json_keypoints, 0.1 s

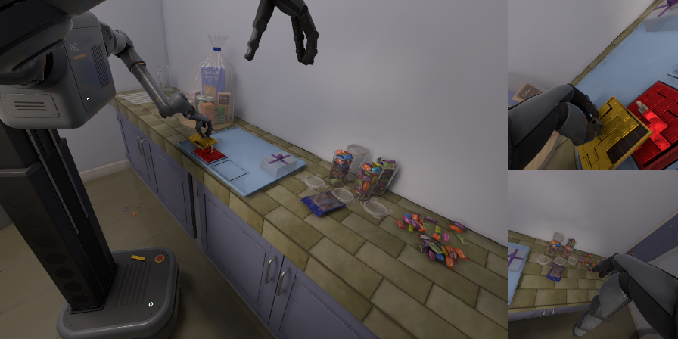R 566 -205 1291, 1 0 -100, 100 0 1, 96, tips 17 -11 123, 29 104 124, 6 105 125, -18 105 121. L 399 416 830, 4 9 -100, -86 -50 -8, 11, tips 18 -35 123, 25 -63 124, 6 -61 124, -14 -43 57. Base. Camera 423 -712 1345, 19 82 -54, 98 -17 8
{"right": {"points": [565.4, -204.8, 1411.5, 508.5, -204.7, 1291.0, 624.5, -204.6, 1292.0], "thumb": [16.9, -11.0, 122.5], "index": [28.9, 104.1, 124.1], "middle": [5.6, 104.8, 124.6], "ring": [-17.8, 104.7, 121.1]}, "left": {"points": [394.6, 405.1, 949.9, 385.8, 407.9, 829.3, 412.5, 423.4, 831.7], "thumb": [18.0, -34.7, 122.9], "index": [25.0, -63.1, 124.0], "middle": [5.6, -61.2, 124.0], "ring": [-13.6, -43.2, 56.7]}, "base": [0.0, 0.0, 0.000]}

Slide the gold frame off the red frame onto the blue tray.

{"right": {"points": [565.3, -205.0, 1411.5, 508.3, -204.9, 1291.0, 624.3, -204.8, 1292.0], "thumb": [17.0, -11.3, 123.3], "index": [28.9, 104.0, 124.2], "middle": [5.6, 104.3, 125.1], "ring": [-18.0, 104.8, 121.1]}, "left": {"points": [412.4, 413.3, 950.1, 406.3, 417.6, 830.0, 423.6, 427.6, 831.1], "thumb": [19.9, -56.2, 113.8], "index": [24.1, -52.4, 120.4], "middle": [5.6, -50.7, 119.3], "ring": [-13.5, -42.8, 56.7]}}
